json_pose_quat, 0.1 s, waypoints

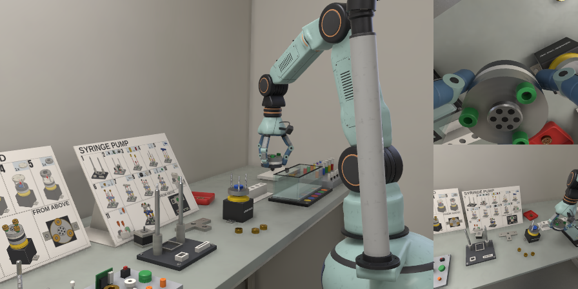R 333 -184 1088, 0 -1 -100, 86 51 -1, 64, tips 0 -40 146, 34 20 146, -35 20 146. Base. Camera -259 1156 1340, 51 -85 -13, -86 -52 1
{"arm": {"position": [0.333, -0.184, 1.088], "rotation": [0.002, 0.494, 0.870, -0.005], "gripper": 0.064, "thumb": [0.000, -0.040, 0.146], "index": [0.034, 0.020, 0.146], "middle": [-0.035, 0.020, 0.146]}, "base": [0.000, 0.000, 0.000]}

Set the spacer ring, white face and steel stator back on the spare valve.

{"arm": {"position": [0.367, -0.147, 1.091], "rotation": [0.002, 0.502, 0.865, 0.001], "gripper": 0.049, "thumb": [0.000, -0.026, 0.142], "index": [0.016, 0.009, 0.140], "middle": [-0.016, 0.009, 0.140]}}
